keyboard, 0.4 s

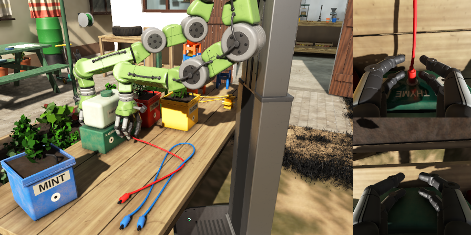R -365 499 1100, 5 100 -2, 45 0 89, 26, tips 18 -21 147, 18 21 146, -18 21 147, -18 -22 147. L -197 492 1013, -1 100 1, -50 0 -87, 27, tips 18 22 146, 18 -21 147, -18 -22 146, -18 22 147. Base. Camera 542, 0 38 92, 100 1 0

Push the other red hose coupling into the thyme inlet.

R> r4 L> d1 r3 s1 z2 thumb 0 3 -1 index 0 -2 0 middle 0 -3 0 ring 0 3 0
